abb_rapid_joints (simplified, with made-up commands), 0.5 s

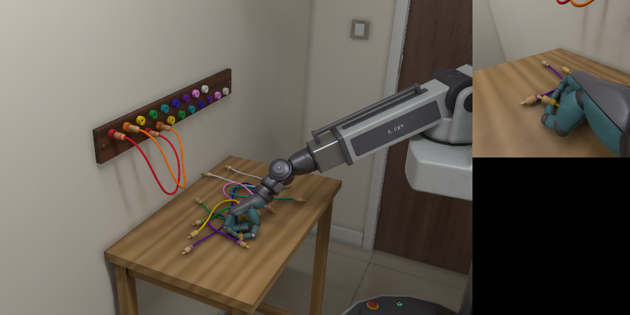R joints -30 65 59 51 -28 -21, 532 402 -2, -18 52 -84, 92 39 4, 0, tips 18 34 104, 19 58 103, 7 32 80, -8 29 72, -16 31 62. Torso joints 703. Base. Camera 84 1475 784, 36 -84 -42, -92 -40 1
MoveAbsJ [-29.8,64.6,58.9,51.5,-27.6,-21.3], v10, fine, tool0;
g_MoveTo 0.0;
Set_thumb [18.5,34.4,104.2];
Set_index [18.9,58.5,103.4];
Set_middle [6.8,32.4,79.9];
Set_ring [-8.2,29.4,71.6];
Set_little [-16.4,30.9,62.0];
Set_torso [703.1];
Set_base [0.0,0.0,0.0];

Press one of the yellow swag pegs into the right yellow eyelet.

MoveAbsJ [-33.3,76.3,15.2,18.9,-32.7,20.8], v400, fine, tool0;
g_MoveTo 0.2;
Set_thumb [20.3,54.5,91.6];
Set_index [23.2,39.6,90.3];
Set_middle [6.9,30.6,72.2];
Set_ring [-8.1,28.4,64.4];
Set_little [-16.6,30.6,55.4];
Set_base [0.1,0.2,0.0];
